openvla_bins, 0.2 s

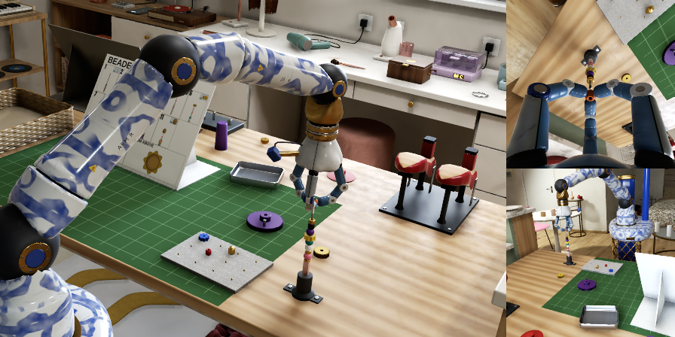R 119 74 1308, -6 91 42, 31 -38 87, 12, tips 0 -14 132, 12 6 131, -12 6 131. Camera 815, 7 -91 -42

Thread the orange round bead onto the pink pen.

128 133 130 128 128 128 0 128 128 128 128 128 128 128 128 128
